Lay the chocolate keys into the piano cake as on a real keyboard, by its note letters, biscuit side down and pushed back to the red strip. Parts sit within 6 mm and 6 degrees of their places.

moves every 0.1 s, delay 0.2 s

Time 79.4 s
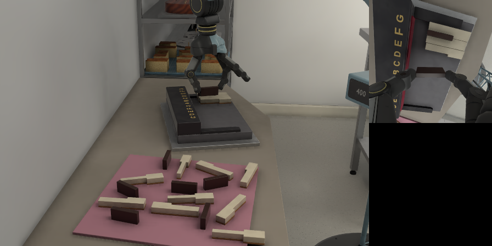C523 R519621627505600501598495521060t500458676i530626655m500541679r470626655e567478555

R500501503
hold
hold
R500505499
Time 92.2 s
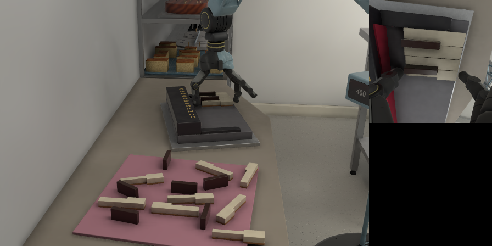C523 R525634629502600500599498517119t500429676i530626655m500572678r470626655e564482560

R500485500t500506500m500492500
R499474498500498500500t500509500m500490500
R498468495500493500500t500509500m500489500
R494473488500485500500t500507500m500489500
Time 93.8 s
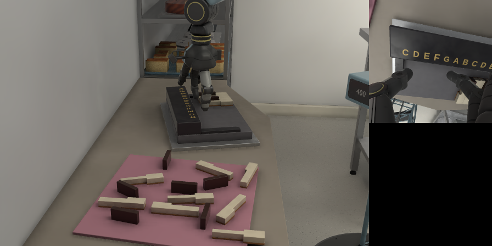C523 R509620591499600504465496594071t500450676i530623658m500545678r470623658e581467554

R483499461500449501500r500501499
R483499462500449501500
R483500461499449500500r500502498
R483500461499449500500i500504496
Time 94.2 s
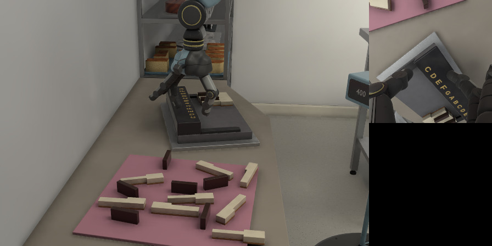C523 R502620574497600502410496544073t500450676i530622660m500547678r470623658e581467556

R483500461499449501500i500504496
R483501462499449501500
R483504462500449500500
R483511462500450500500e481516513
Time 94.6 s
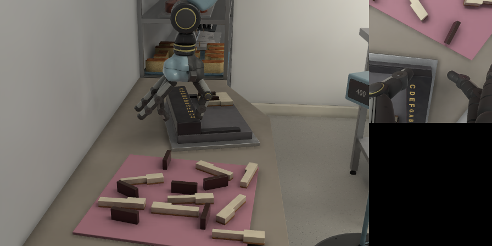C523 R494620556496600499408496462073t500450676i530622659m500547678r470623659e578469561

R484517462499451500500e477520514
R485521468499457501500
R488522473499465501500
R492517481499476500500
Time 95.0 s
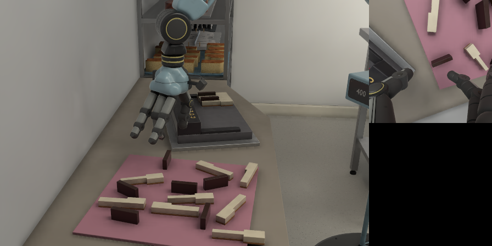C523 R487626541498600497455496411073t500450676i530622659m500547678r470623659e569477565

R495511489499485500500
R498505496
R499501498500498501500
R500500500
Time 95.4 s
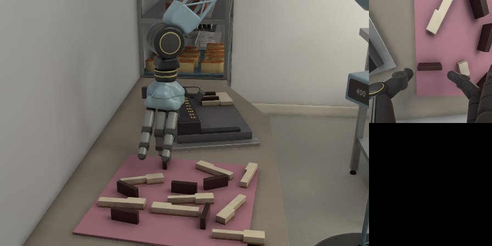C523 R485632535500600496479496402073t500450676i530622659m500547678r470623659e563483566

hold
hold
hold
R501505501
R501510502
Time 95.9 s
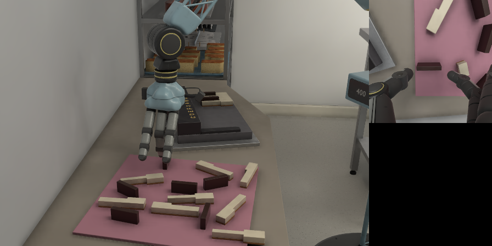C523 R485632535499600496479496402073t500450676i530622659m500547678r470623659e564483566

R501515502
R500515501
R500512500
R500508500
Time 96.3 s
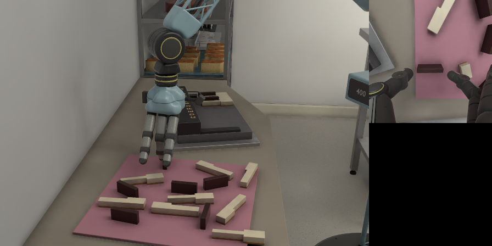C523 R485636535499600496479496402073t500450676i530622659m500547678r470623659e561485566

R501504500
hold
R500500500
hold
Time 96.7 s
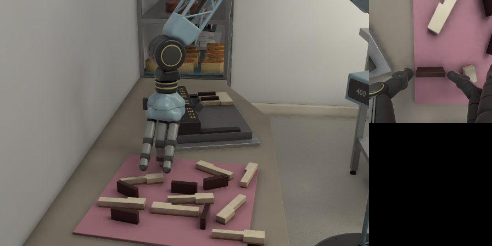C523 R485639535499600496479496402073t500450676i530622659m500547678r470623659e560486566

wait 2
Rt500507500i500503498m500495500
hold
Rm500495500
Ri500503497m500495500
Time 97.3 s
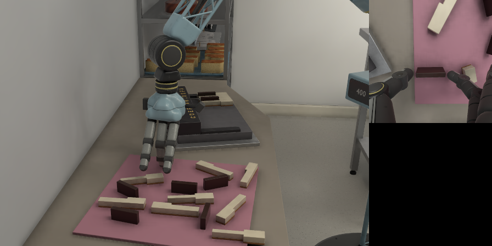C523 R485639535499600496479496402069t500453676i530623659m500545678r470623659e560486566

Rm500495500
Rt500502500m500495500
Rt500503499
Rt500504499
Rt500505499
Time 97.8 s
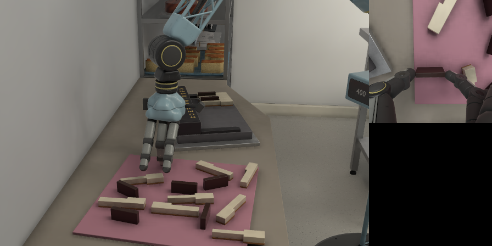C523 R485639535499600496479496402062t500456676i530626656m500541678r470623659e560486566

Rt500506499
hold
hold
R500493500
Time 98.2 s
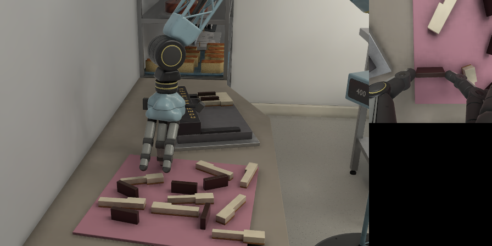C523 R485639535499600496479496402061t500457676i530626656m500541678r470623659e560486566

R500484500500501500500
R501470502500503500500
R502460505500506500500
R505457511500515500500
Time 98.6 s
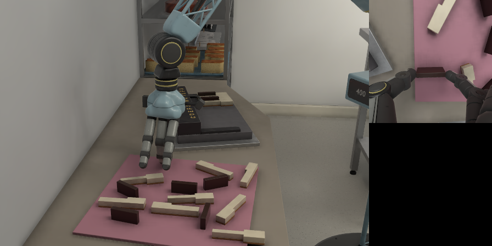C523 R485635535499600496478496403061t500458675i530626656m500542679r470623659e563483566

R508463517500525499500
R510476525500536499500
R512488531500544499500
R515496536500550499500
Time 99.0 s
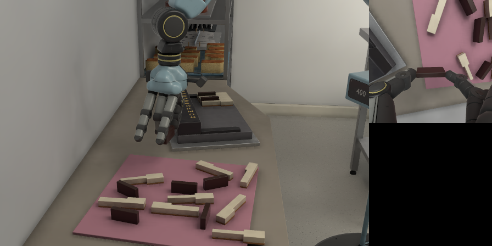C523 R487620540498600496458496409061t500458675i530626655m500542679r470623659e572475565

R515499536500552500500
R515500536500552500500
R515500536500552500500
R515500537501552499500
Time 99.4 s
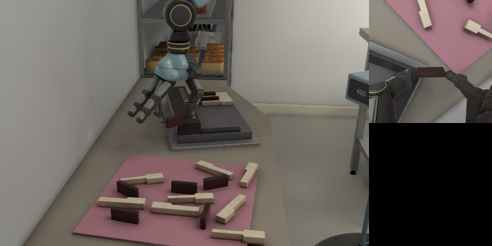C523 R492617554496600498409495458061t500458675i530626655m500542679r470623659e579469562

R516500537501552499500
R515500536500552500500
R515500537500552500500
R515500537501552500500
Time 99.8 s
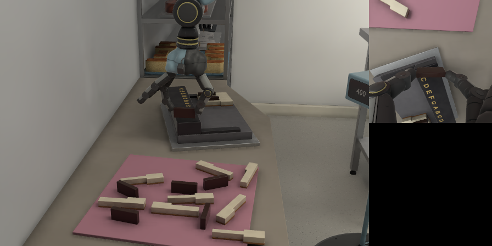C523 R499617569496600501406496533061t500458675i530626655m500542679r470623659e582466557

R515500536501552499500
R515500536501552499500e497502495
R515500537500552500500e495503497
R515500537500552500500e494505495
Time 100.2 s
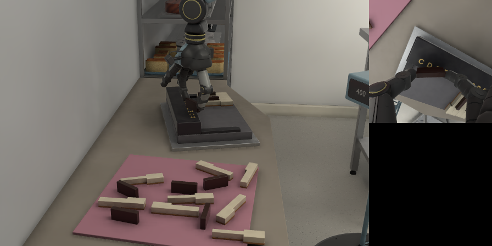C523 R506617587498600504464496593061t500458675i530626655m500542679r470623659e582466554

R515500537501552500500e491507494
R514500537501552499500
R514500537501552500500
R515502536500551500500
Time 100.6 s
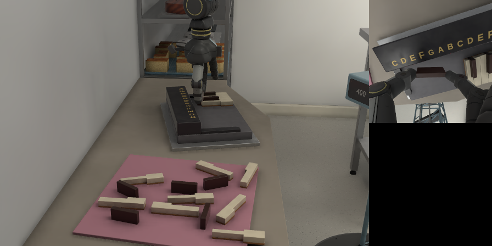C523 R511617600501600504530496595061t500458675i530626655m500542679r470623659e580468552

R515505536500550500500
R513509532501544499500
R511512526501536499500
R508511517501525500500
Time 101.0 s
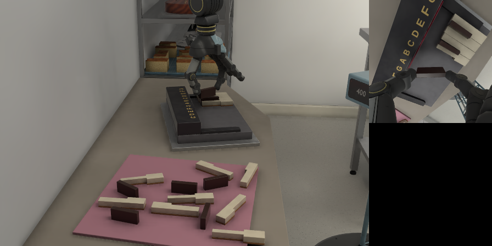C523 R518618618503600501591496541061t500458675i530626655m500542679r470623659e572474552

R505508512501515500500
R502505505500506500500
hold
R500499500500500500500
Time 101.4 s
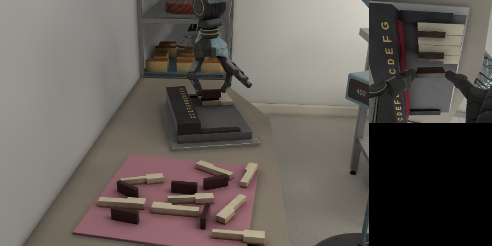C523 R521622624504600501599495510061t500458675i530626655m500542679r470623659e568477552

hold
hold
R500505500
R501510500500500499500
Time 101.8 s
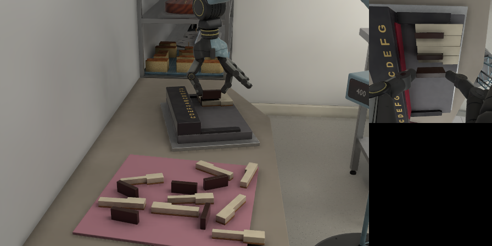C523 R521622624505600500600495509061t500458675i530626655m500542679r470623659e568478553

R501514499
R500515499
R500513500
R500510500
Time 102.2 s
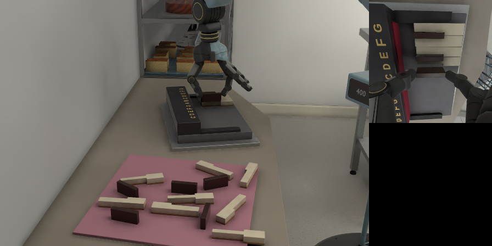C523 R521627624506600501599494509061t500458675i530626655m500542679r470623659e565481553

R500506500
R500503500
hold
hold
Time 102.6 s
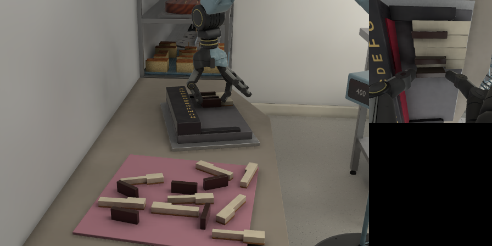C523 R521631624506600501599494509061t500458675i530626655m500542679r470623659e563482554

R501500500
hold
R500500500t500492500m500506500
Rt500490500m500507500
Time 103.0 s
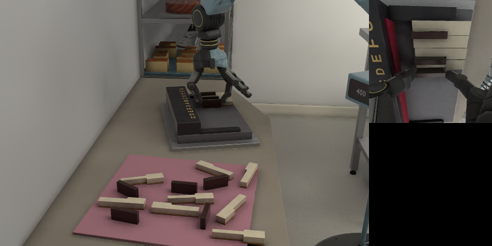C523 R521631624505600501599495509061t500458675i530626655m500542679r470623659e563482554

Rt500489500m500507500
Rt500495500m500505500
Rt500500501m500501499
Rt500502500
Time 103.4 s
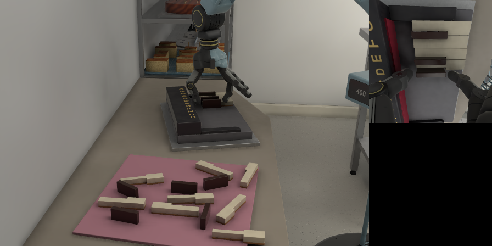C523 R521631624505600501599495509076t500449676i530626655m500549679r470623659e563482554

hold
hold
Rt500501500
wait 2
R500493500t500496500i500499501m500503500
R500485499t500492500m500506500
R501477497t500489500m500509500
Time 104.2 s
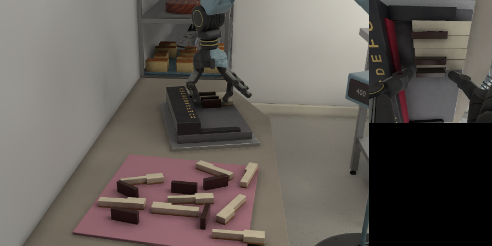C523 R521630624505600500599494509075t500451676i530626656m500549678r470623659e564482554

R502474492500498500500t500488500i500499501m500511500
R503480479500494500500t500487500m500512500
R506489467500490500500t500487500m500512500
R508497451500486500500
